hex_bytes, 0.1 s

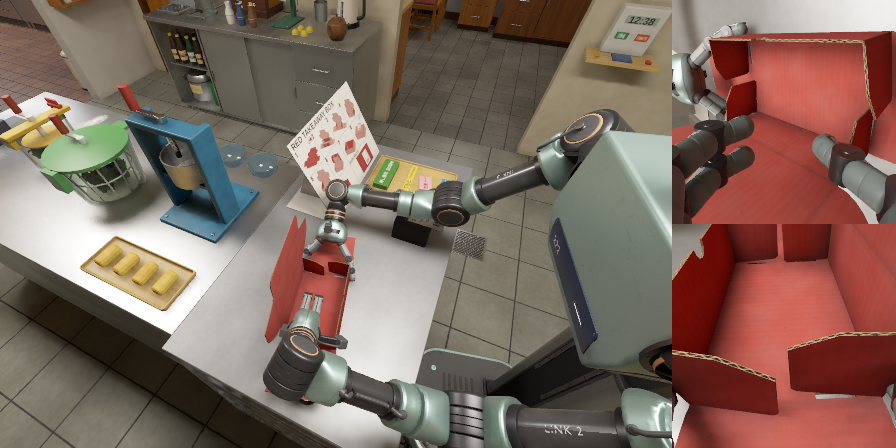R -38 771 474, -17 50 -85, -98 -1 19, 126, tips 0 -77 144, 12 79 143, -12 75 146. L -67 665 298, 1 74 67, -24 65 -72, 39, tips 0 28 145, 12 -28 146, -12 -28 146. Base. Camera 796, -1 76 65, 100 1 0

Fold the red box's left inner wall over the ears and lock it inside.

7FC8007FB8008008000888008008008008008008008008007F58787458157FA801AE6800800800800800800800800800800800800
